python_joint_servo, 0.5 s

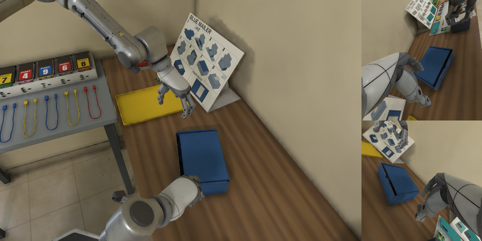R joints 29 56 -65 135 -4 -69 76, 530 -162 165, 29 7 -96, 93 23 30, 14, tips 16 29 122, 18 72 124, 7 47 80, -10 43 71. L joints 89 56 -102 107 87 -32 14, 646 120 210, -9 7 -99, -53 84 10, 82, tips 10 2 134, 25 -96 135, 7 -97 135, -11 -44 71. Torso joints 788. Base. Camera 372 -407 795, 34 59 -74, 86 -50 -1
right.servo_j([0.504, 0.986, -1.133, 2.355, -0.077, -1.207, 1.321])
right.gripper.move(0.014)
right.move_thumb(0.016, 0.029, 0.122)
right.move_index(0.018, 0.072, 0.124)
right.move_middle(0.007, 0.047, 0.080)
right.move_ring(-0.010, 0.043, 0.071)
left.servo_j([1.558, 0.974, -1.774, 1.872, 1.515, -0.554, 0.241])
left.gripper.move(0.082)
left.move_thumb(0.010, 0.002, 0.134)
left.move_index(0.025, -0.096, 0.135)
left.move_middle(0.007, -0.097, 0.135)
left.move_ring(-0.011, -0.044, 0.071)
torso.move(0.788)
base.move(0.000, 0.000, 0.000)

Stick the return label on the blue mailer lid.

right.servo_j([0.022, 1.161, -1.028, 2.355, -0.722, -1.043, 1.652])
right.move_thumb(0.017, 0.029, 0.122)
left.servo_j([1.413, 0.811, -1.518, 1.459, 1.987, -0.757, -0.633])
left.gripper.move(0.064)
left.move_thumb(0.012, -0.007, 0.134)
left.move_index(0.025, -0.086, 0.135)
left.move_middle(0.007, -0.087, 0.135)
left.move_ring(-0.011, -0.043, 0.071)
